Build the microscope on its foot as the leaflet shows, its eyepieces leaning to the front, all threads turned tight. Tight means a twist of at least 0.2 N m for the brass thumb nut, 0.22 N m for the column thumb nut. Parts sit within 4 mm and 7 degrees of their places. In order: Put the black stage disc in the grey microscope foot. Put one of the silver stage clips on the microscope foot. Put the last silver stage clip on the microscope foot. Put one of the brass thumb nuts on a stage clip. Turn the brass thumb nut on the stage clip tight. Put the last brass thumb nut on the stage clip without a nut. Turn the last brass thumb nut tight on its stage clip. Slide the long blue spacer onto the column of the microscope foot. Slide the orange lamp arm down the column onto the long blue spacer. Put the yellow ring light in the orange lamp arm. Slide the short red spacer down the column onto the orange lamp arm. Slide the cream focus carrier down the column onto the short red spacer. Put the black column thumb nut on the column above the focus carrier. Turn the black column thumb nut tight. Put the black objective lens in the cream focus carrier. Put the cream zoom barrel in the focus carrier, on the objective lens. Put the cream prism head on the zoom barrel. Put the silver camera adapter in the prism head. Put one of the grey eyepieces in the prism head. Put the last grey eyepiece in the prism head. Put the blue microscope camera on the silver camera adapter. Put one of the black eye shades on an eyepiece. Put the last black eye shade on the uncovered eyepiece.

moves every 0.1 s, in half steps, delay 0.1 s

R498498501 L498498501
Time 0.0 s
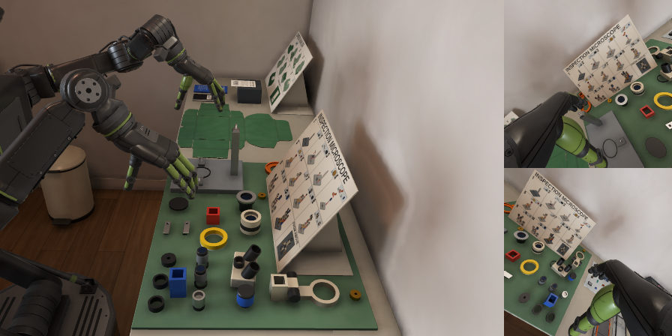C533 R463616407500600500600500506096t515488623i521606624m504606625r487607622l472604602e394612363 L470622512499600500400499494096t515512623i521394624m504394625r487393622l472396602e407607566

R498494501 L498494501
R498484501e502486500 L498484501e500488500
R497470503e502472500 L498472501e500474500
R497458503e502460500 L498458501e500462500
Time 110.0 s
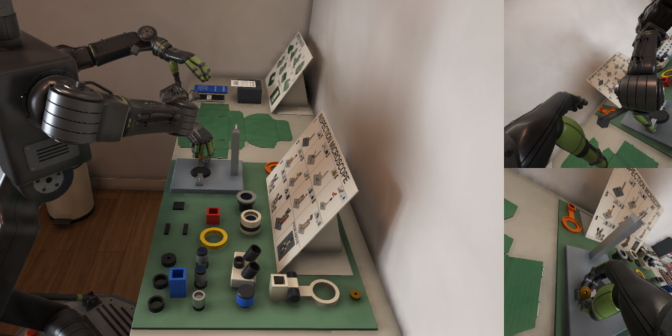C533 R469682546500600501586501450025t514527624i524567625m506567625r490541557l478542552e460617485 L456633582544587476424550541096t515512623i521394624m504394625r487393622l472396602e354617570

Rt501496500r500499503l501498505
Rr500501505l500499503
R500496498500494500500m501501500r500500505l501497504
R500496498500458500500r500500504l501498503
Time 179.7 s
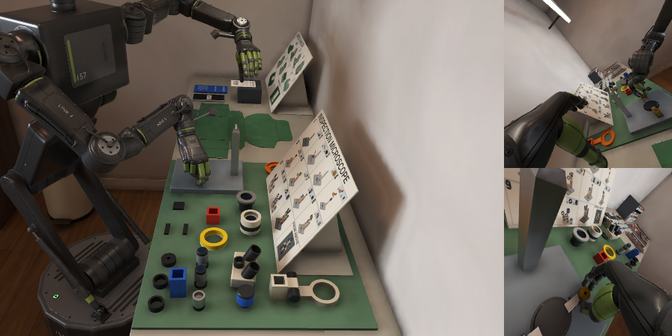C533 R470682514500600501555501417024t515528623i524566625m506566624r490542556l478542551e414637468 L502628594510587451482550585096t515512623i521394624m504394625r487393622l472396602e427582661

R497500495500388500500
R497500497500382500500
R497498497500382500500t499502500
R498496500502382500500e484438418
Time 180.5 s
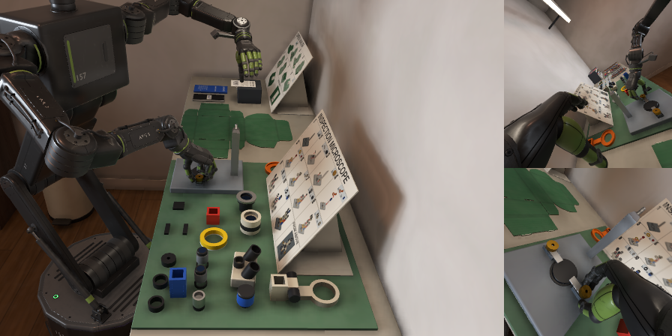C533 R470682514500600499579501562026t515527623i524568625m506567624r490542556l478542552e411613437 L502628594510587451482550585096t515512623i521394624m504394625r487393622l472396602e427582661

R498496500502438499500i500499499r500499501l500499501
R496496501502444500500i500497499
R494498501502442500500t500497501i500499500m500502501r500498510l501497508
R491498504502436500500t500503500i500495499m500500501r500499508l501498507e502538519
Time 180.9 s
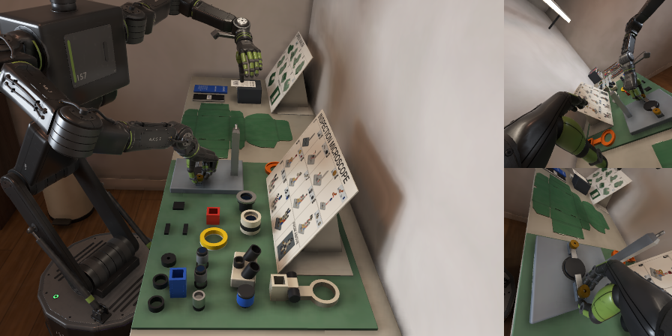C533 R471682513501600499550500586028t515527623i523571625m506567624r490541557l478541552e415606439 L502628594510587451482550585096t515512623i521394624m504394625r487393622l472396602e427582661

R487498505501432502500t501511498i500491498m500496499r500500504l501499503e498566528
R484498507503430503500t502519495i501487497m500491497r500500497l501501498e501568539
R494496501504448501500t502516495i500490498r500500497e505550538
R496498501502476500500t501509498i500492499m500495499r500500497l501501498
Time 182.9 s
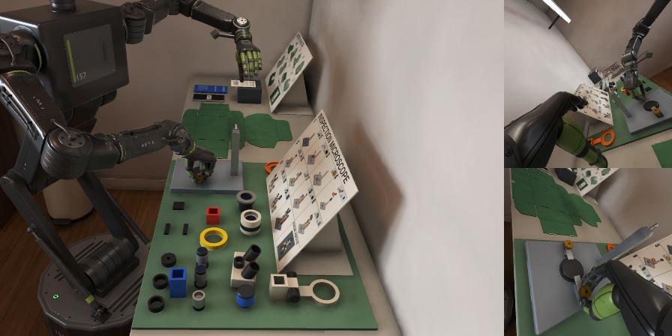C533 R470682514500600500585500553017t515533623i524565625m506563625r490542556l478542551e406624439 L502628594510587451482550585096t515512623i521394624m504394625r487393622l472396602e427582661

R499500498500602500500
R500500498500610500500
R500500498498616500500
R500500498498618500500e524548608
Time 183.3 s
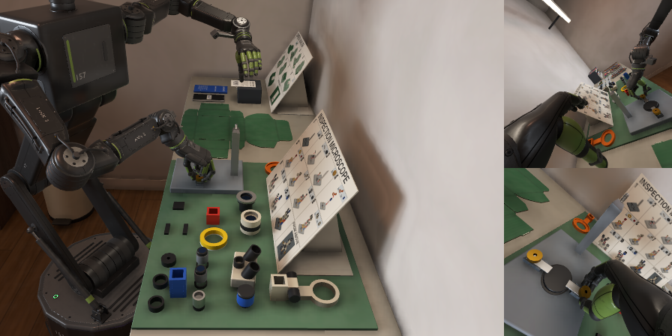C533 R470682514500600502599500488017t516532623i524565625m506562624r490542556l478542551e405638453 L501628594510587451482550585096t515512623i521394624m504394625r487393622l472396602e427582661

R500500498498618501500e534526611
R500500498498616501500t503516495i498491497m500496498r500501499e551490600
R499498496498584501500t502508498i499496499m500498499e546474566
R499498496498538501500t501500500i500501500m500501500r500499500
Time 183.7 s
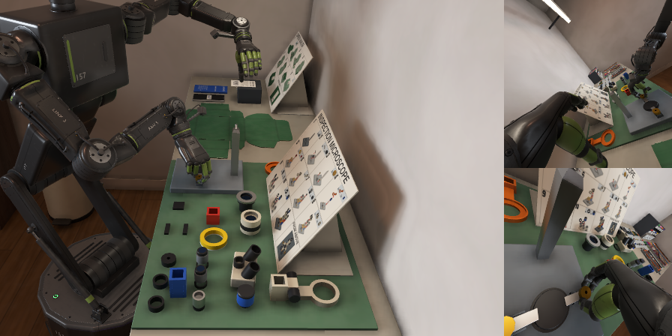C533 R470682515501600501554501416017t515531623i524564625m506562624r490543556l478542551e413639471 L502628595510587451482550585096t515512623i521394624m504394625r487393622l472396602e427582661

Rt500498500i500503500m500503500r500499500
Rt500497500i500505500m500505500
Rm500504500
Ri500502500
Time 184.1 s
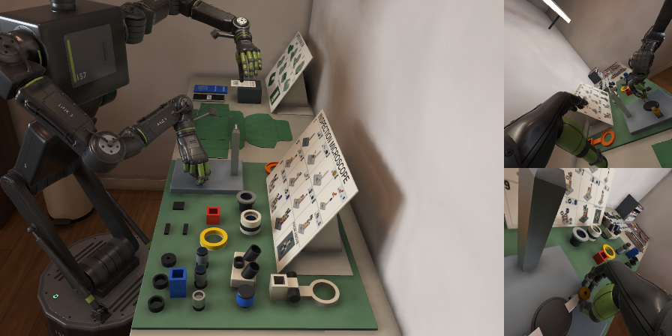C533 R470682514500600501550500413025t515527624i524568625m506565624r490542556l478542551e414639472 L501628594510587451482550585096t515512623i521394624m504394625r487393622l472396602e427582661

hold
R498498500500498500500
R500498500500464498500t501500499e511474461
R500498498500418498500
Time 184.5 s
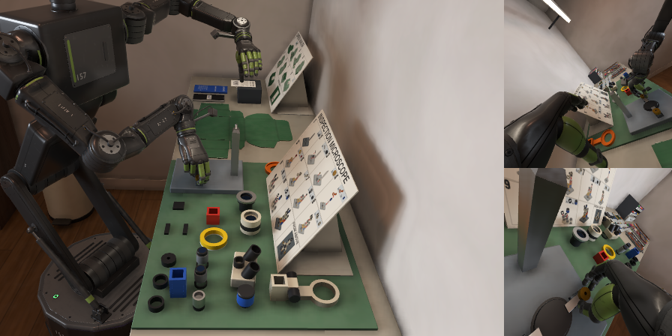C533 R470682514500600501553501415026t515526624i524569625m506567624r490542556l478542551e415637469 L502628594510587451482550585096t515512623i521394624m504394625r487393622l472396602e427582661

R497498495500392500500t500499500m500501500r500499502l500499501
R497498497500384500500
R499498498500380500500
R498498500502380500500m500501501r500500502l501499502e483436414
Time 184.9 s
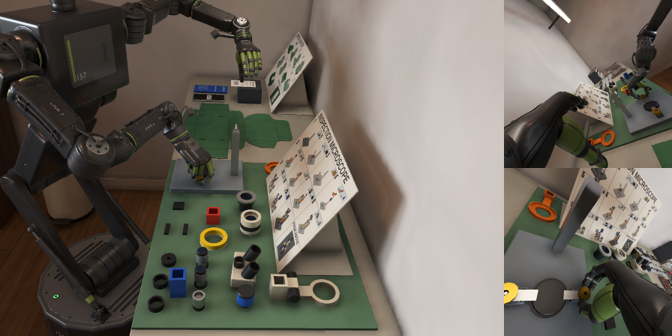C533 R470682514500600500597500477028t516526623i524569625m506568624r490541558l478541552e410628448 L502628594510587451482550585096t515512623i521394624m504394625r487393622l472396602e427582661

R498498501502388500500t500499501m500501501l501499505
R498496500502400500500i500501501m500501501r500501504
R496496499502410500500m500501500r500500504e518422475
R498496500502424499500r500500504l500500502
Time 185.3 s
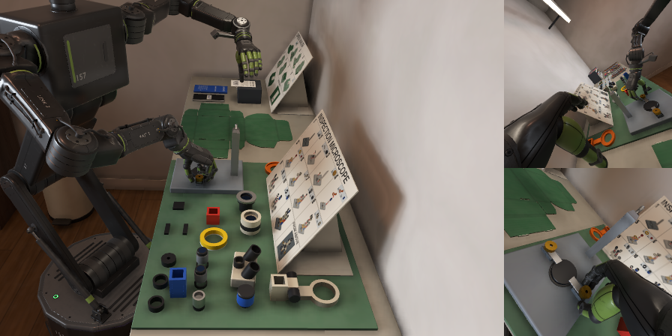C533 R470683514499600499580501560031t515524624i524571626m506569625r490541562l478540557e411613438 L502628594510587451482550585096t515512623i521394624m504394625r487393622l472396602e427582661

R498496500502438499500r500500502l500500502
R496496501502444500500i500497499r500500502
R493496503502444500500t500502500i500495499m500498500r500499503l501500502
R490498506502438500500t500505499i501492498r500499502l501500501e500540516
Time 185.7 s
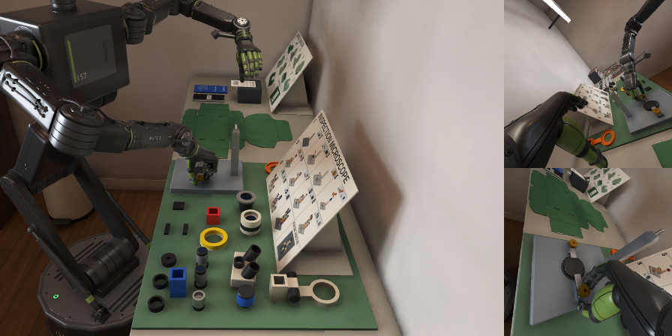C533 R472682513501600499549500587032t516525624i522575626m506569625r490541565l478539559e415604439 L502628594510587451482550585096t515512623i521394624m504394625r487393622l472396602e427582661

R486496507501432502500t500512497i501488497m500495498r500500499l501500499e492576525
R482496506503428505500t501518495i501485497m500493497r500500497l500500497e495580538
R480498506503438503500t501513497i502488498r500500497l501500497e505560542
R489498502502468500500t502514495i500491498m500495498r500500497e504530526
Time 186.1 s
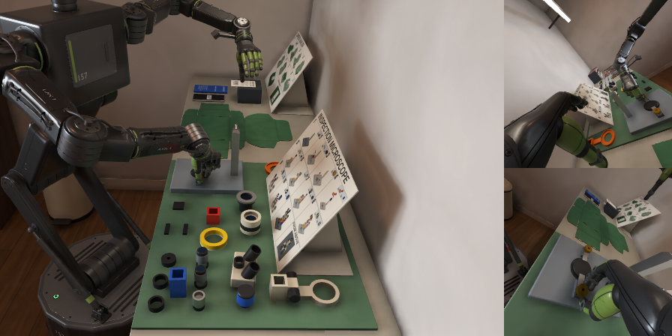C533 R471682514501600501504499600017t513533623i523567625m506563623r490540563l479540557e414618445 L501628594510587451482550585096t515512623i521394624m504394625r487393622l472396602e427582661

R492498500500504502500t504514496m500497499r500500497l501501498
R492500500500542502500t505516495i499490498m500494499l500500498
R492500500500566502500t506516495i499489498r500500497l500500498
R492500498500574502500m500493499l500500498e476498470
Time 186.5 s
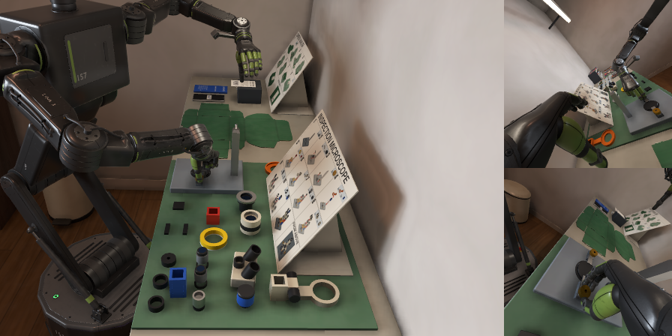C533 R471682514501600500527500596016t512534623i524566625m506563624r490540560l479540555e411618441 L502628594510587451482550585096t515512623i521394624m504394625r487393622l472396602e427582661

R492502500500574502500t507517495i498488497m500493498r500501497l500501498e480502479
R494502501500574500500e480514487
R493502503500574500500
R493502503500582500500t507518494r500501498l500501498
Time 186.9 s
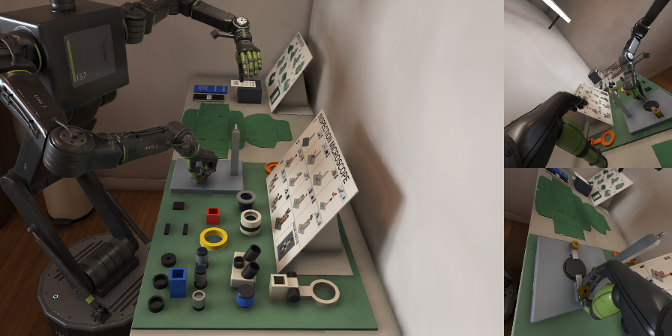C533 R470682513500600500567500574016t513534623i523566626m506562624r490541558l479541553e407621437 L502628594510587451482550585096t515512623i521394624m504394625r487393622l472396602e427582661

R496502501500592500500
R498502501500602500500
R497502503500612500500t507518494r499502499
R500500502500620500500e513564593
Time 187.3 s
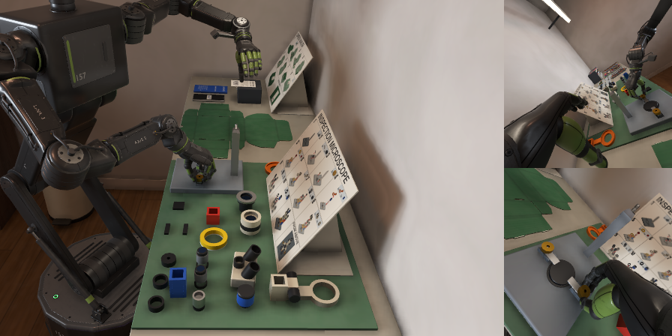C533 R470682514499600501600501505016t514533624i523566625m506561624r490542556l478542551e404635447 L501628594510587451482550585096t515512623i521394624m504394625r487393622l472396602e427582661

R500500502499622498500
R501502502499622498500e527536615
R502502500498620500500e546498603
R502500499498594500500t504510497i499495499m500498499e549476573
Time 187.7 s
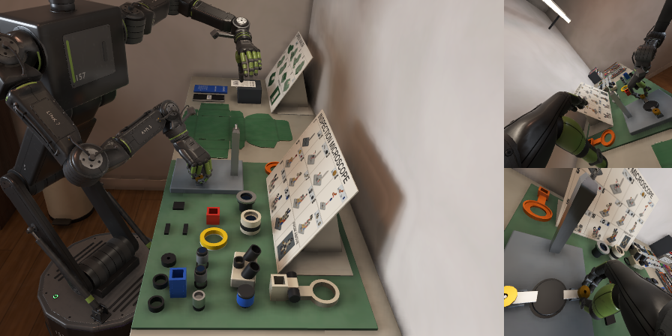C533 R469682514500600501568501426016t514532624i523565625m506560623r490543556l478542551e410641468 L501628594510587451482550585096t515512623i521394624m504394625r487393622l472396602e427582661

R502500499498548500500t500501500i500501500m500500501
R503500497499516498500t500498500i500503500m500502500
Rt501496500i500505500m500504500
Rt501495500i500505500m500506500r500499502l500499501
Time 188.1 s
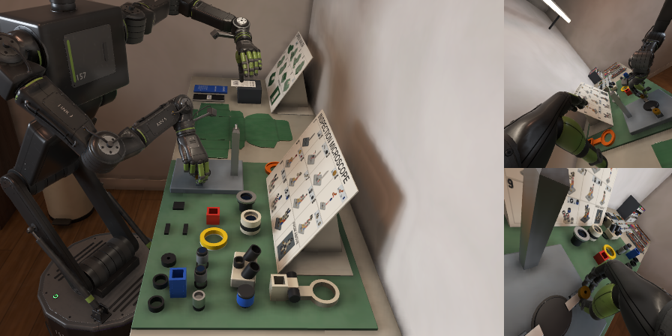C533 R470682514500600500551500414020t513529624i523567625m506562624r490543556l478542551e413639473 L501628594510587451482550585096t515512623i521394624m504394625r487393622l472396602e427582661

Rt502495500i501502500m500506501r501496504l501497503
Rt502495500r500499505l501498505
Rm500503501r500499503
R498496500500474500500t500499500r500501505l500500502e511478470
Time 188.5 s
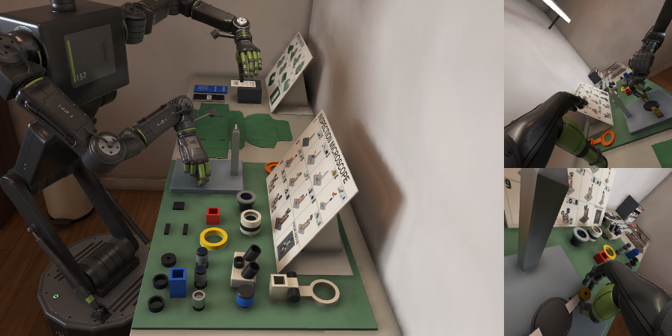C533 R470683514500600500550500414031t515523624i524570625m506568625r490541560l479539555e413639473 L502628594510587451482550585096t515512623i521394624m504394625r487393622l472396602e427582661

R499496498500428500500l500501503e509458424
R499498496502396500500t500501500
R497500497502384500500t500501500r500500502l500500503
R496498499502382500500
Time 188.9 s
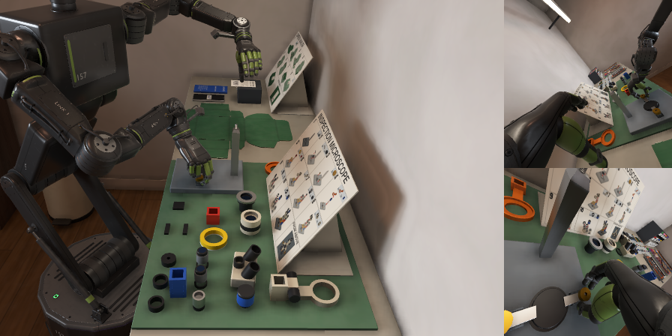C533 R470683514500600500588500453032t515523624i524570625m506570625r490541564l478540558e412631454 L502628594510587451482550585096t515512623i521394624m504394625r487393622l472396602e427582661

R498498500502380500500r500499501
R498498500502386499500r500499501e488436429
R498496500502398499500l501500501
R498496500502408499500
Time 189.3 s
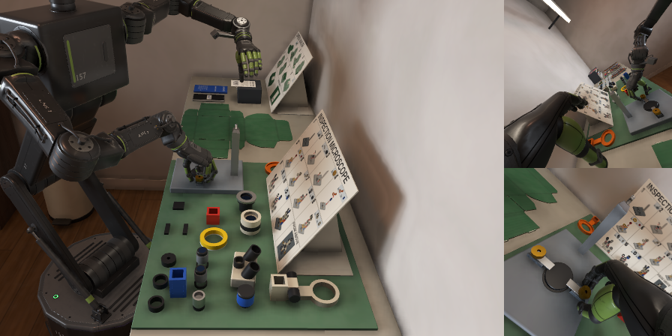C533 R470683514499600500590501543031t515524624i524570625m506570625r490540566l478539559e409618439 L502628594510587451482550585096t515512623i521394624m504394625r487393622l472396602e427582661

R498496500502422499500
R499496498502436500500
R496498501502442500500
R493498503502444500500i501497499m500499500
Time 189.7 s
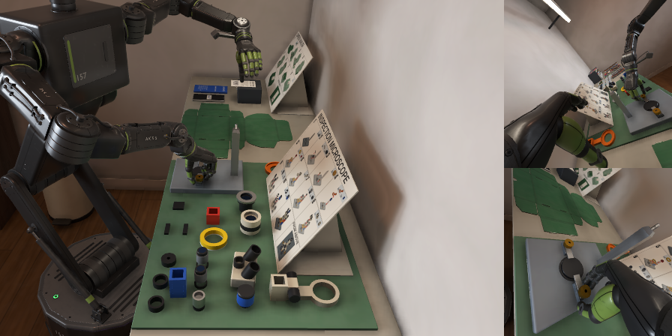C533 R471682513500600500562500578033t515524624i523574626m506570625r490540566l479539560e414606438 L502628594510587451482550585096t515512623i521394624m504394625r487393622l472396602e427582661

R491498504502440500500t500503500i501496499e506526518
R488498507501434502500t500510498i501492498m500496498r500500498l500500498e495562523
R484496509501428502500t501517496i501487498m500493498r500500497l500500497e497576538
R477496509503434505500t501519494i502485497m500491497e504562544
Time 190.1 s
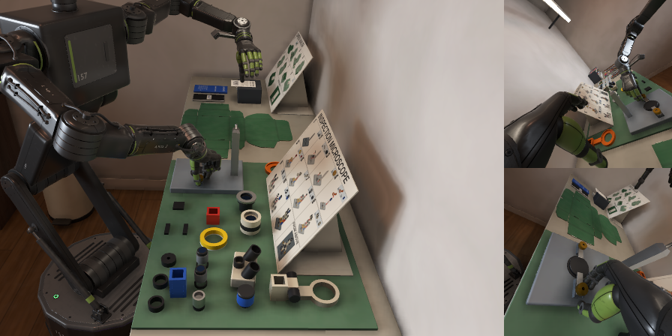C533 R474682513503600499518500598023t516532623i519575626m506566624r490540564l479539558e414615443 L502628594510587451482550585096t515512623i521394624m504394625r487393622l472396602e427582661

R473496508503458505500t501513496r500500497l501500497e505534530
Rt500489503i503497500m500505502r500500499l501500500
Rt500485504i504496500r500500502l500500502
R473498502t500483504i505495500r499501503l500499502
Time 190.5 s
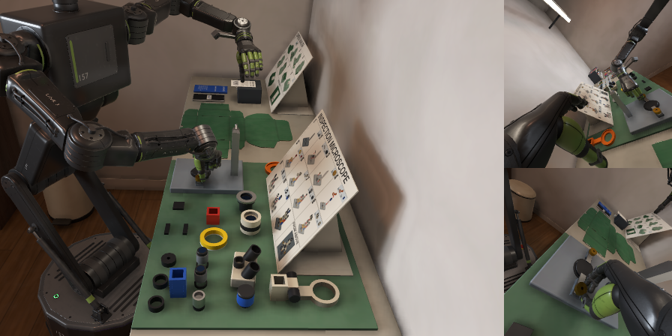C533 R474682513503600501502499600023t515531623i519571626m506565624r491540563l479539557e414619445 L502628594510587451482550585096t515512623i521394624m504394625r487393622l472396602e426582661

Rt500500502i505491500m501497501r500500503l500500503
R474500504500498508500t500506500i505487499m501496500r500500502
Rt500509499i505492499m500495500l500500501
Rt500507499i504490499m500495500
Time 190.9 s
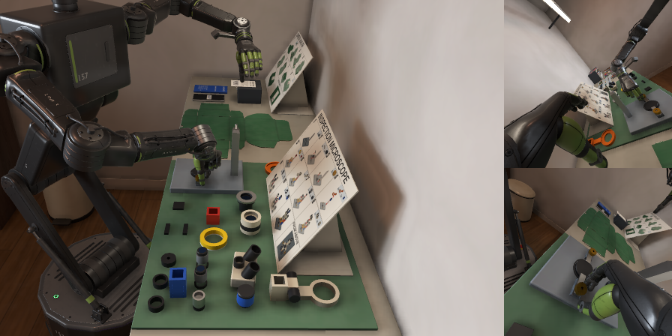C533 R474682514503600501504499600023t515529625i519569627m506564625r490540566l479539560e414619445 L502628594510587451482550585096t515512623i521394624m504394625r487393622l472396602e426582661

R471500500499506506500t500505499i504493498m500499500
R471502500499536506500t501511497i503489497m500496498r500500498l500500498
R473502500501562506500t502518494i503484495m500493496r500500497l501500497
R475502500501572506500t503520493i502482495m499491496e467522476
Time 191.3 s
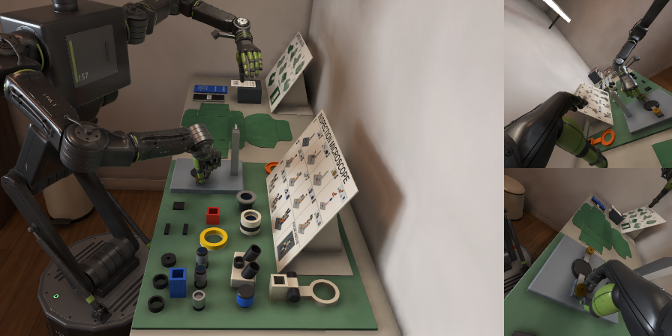C533 R473682513503600500524499597014t513536624i521570627m506560624r490540565l479539559e411618440 L502628594510587451482550585096t515512623i521394624m504394625r487393622l472396602e426582661

R481502504501574506500r500500497l501501497e468536488
R482502506501574506500m500497499r500500497e472538498
R484502507501576504500i499483495l500500498
R486502507500586502500t509512496i498484496r500500497l500500498
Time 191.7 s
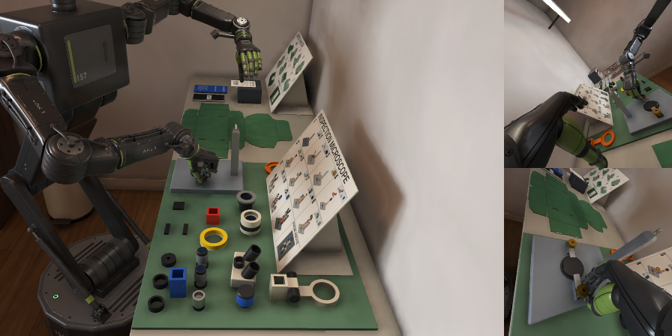C533 R471682513501600500576499565003t507542622i524566626m506555622r491540561l479540555e404626438 L502628594510587451482550585096t515512623i521394624m504394625r487393622l472396602e427582661

R488500507500596500500t509510497i498486496m500498500l500500498
R490500508500604500500t509507498i498488497m500499501r500501497l500501498
R491500510502612500500t509504499i498490497m500501501l500501498
R493500511502618500500t508502500i498492498m500502501e517558603
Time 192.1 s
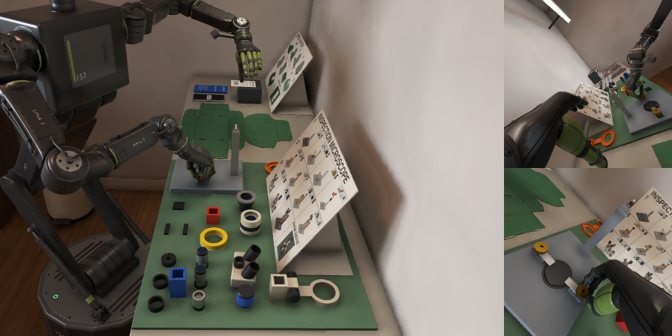C533 R470682513500600500600500496003t507541622i525564626m506555623r491541558l479540553e401639450 L501628594510587451482550585096t515512623i521394624m504394625r487393622l472396602e427582661

R495500511500620500500t508500501i498494499m500503501r499501499l500501499e525544615
R495498511500618500500t509500501i499495499m500503501r499502499e540516612
R498498510500616500500t509501501r499501500l500500501e558478594
R500496508498580500500t509499501i500498499m500503501r500500501e550470561
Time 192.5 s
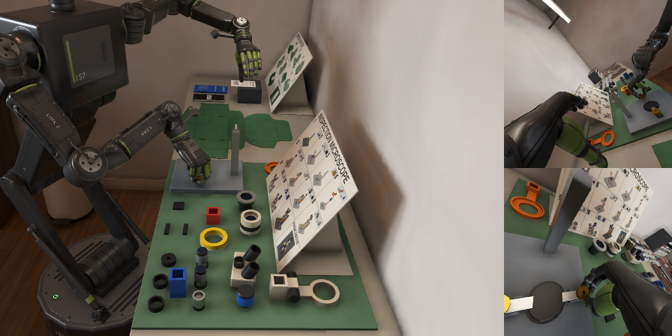C533 R469683513500600501570501429007t506538623i524562626m506558624r490542557l478541552e409643470 L501628594510587451482550585096t515512623i521394624m504394625r487393622l472396602e427582661

R503496507498534500500t510492501i500503499m500507501r500499504l501498503e524484530
R503496507500508498500t509487502i500507500m500510501r501497505l501498505
Rt510487502i500507500m500509501r500499507l500499504
Rt509491501
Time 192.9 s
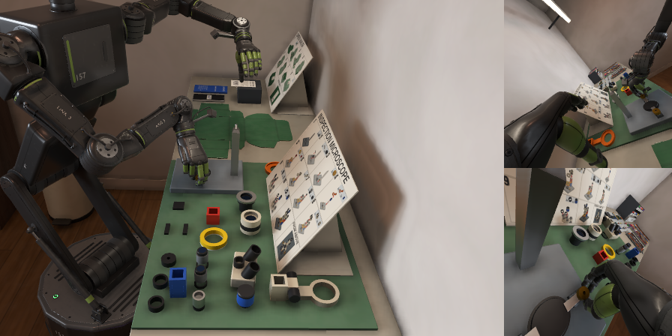C533 R470683514500600501551500414023t512528624i524567625m506566625r490540562l479539556e412641473 L501628594510587451482550585096t515512623i521394624m504394625r487393622l472396602e427582661

R499498498t503496500i500502500l500500502
Rm500501500r500500502
R497498497500498500500t499501500r500500501l500500502
R499498498500462500500e510476457
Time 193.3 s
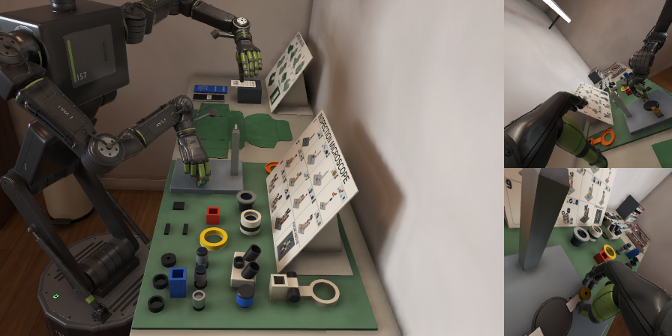C533 R470683514500600501551500414032t516523624i524570626m506569626r490540566l478539558e412641473 L502628594510587451482550585096t515512623i521394624m504394625r487393622l472396602e427582661

R500498498500416498500e505458409
R499498496500390500500l501500501
R497498497502382500500
R496498499502380500500
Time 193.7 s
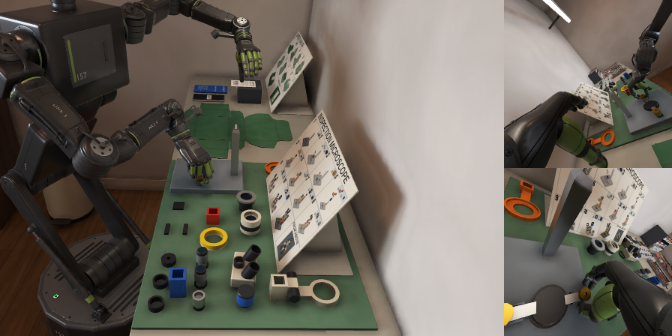C533 R470683514500600500591500459031t516524625i524570626m506570626r490540566l479539560e410632453 L502628594510587451482550585096t515512623i521394624m504394625r487393622l472396602e427582661

R498498500500382498500
R498498500502390499500
R498498500502400500500e508428455
R498496500502410500500
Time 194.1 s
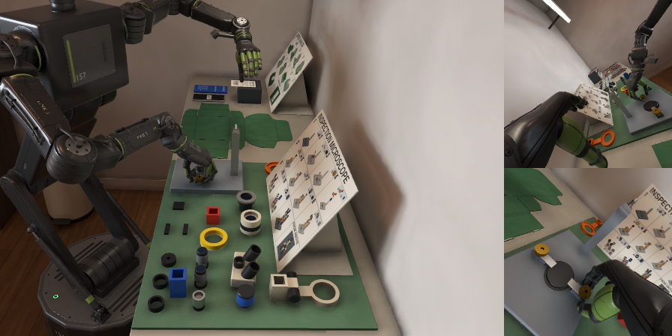C533 R470683514500600500592501540031t516524625i524570626m506570626r490540566l479539560e408620438 L502628594510587451482550585096t515512623i521394624m504394625r487393622l472396602e427582661

R499496498502424499500
R498496500502436499500i500498500
R496498501502440500500
R493498503501438502500t500502499i501496499m500499499
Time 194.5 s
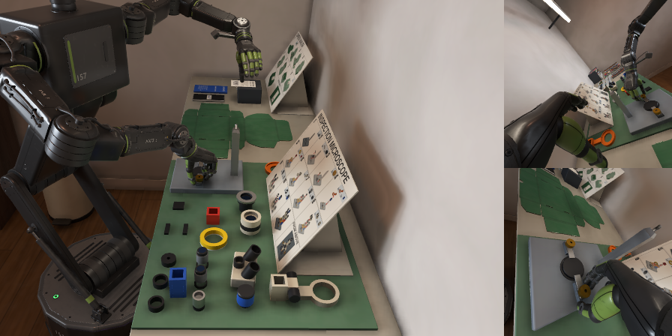C533 R471682513501600500554500584033t516524625i522574626m506570626r490540566l479539560e413608438 L502628594510587451482550585096t515512623i521394624m504394625r487393622l472396602e427582661

R488498506501434502500t500508498i501493498m500496498r500500499l500500499e505536524
R484498507501430502500t501515496i501489497m500493497r500500497l500500497e499564533
R480496508503428503500t501518495i502486497m500492497e502566544
R476496507503448505500t501513497m500494499r500500497l501500497e505544538
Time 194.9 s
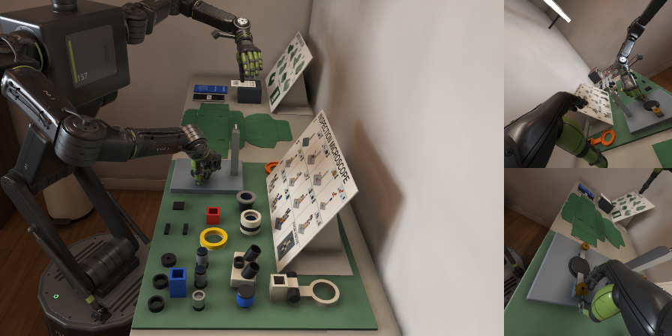C533 R474682513502600500517500599021t516534622i519575626m506565623r490540564l479539558e414618444 L502629594510587451482550585096t515512623i521394624m504394625r487393622l472396602e427582661

R476498505501476504500t501509497i503488498m500496499r500500497l501501498
Rt502509497i503488497m500496499r500500497l501501498
Rt506511496i500490498m500496499r500500497l500500498
R490502500500522502500t508512497i499490498r500500497l500500498
